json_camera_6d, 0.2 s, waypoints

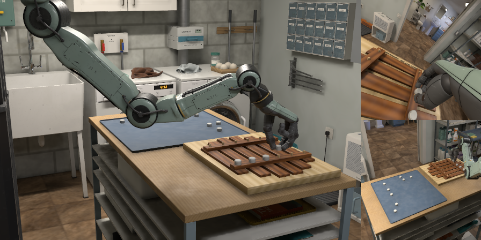R 322 80 1503, 0 96 27, 98 -5 20, 13, tips 20 39 148, 31 72 150, 8 71 150, -13 51 68. Base. Camera 568, 0 -96 -27
{"arm": {"position": [0.322, 0.080, 1.503], "rotation": [-0.211, -0.265, 0.941, 0.977, -0.055, 0.204], "gripper": 0.013, "thumb": [0.020, 0.039, 0.148], "index": [0.031, 0.072, 0.150], "middle": [0.008, 0.071, 0.150], "ring": [-0.013, 0.051, 0.068]}, "base": [0.000, 0.000, 0.000]}

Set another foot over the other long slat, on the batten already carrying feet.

{"arm": {"position": [0.323, 0.088, 1.501], "rotation": [-0.210, -0.260, 0.943, 0.978, -0.057, 0.202], "gripper": 0.000, "thumb": [0.021, 0.049, 0.146], "index": [0.030, 0.067, 0.148], "middle": [0.007, 0.066, 0.148], "ring": [-0.013, 0.051, 0.068]}, "base": [0.000, 0.000, 0.000]}
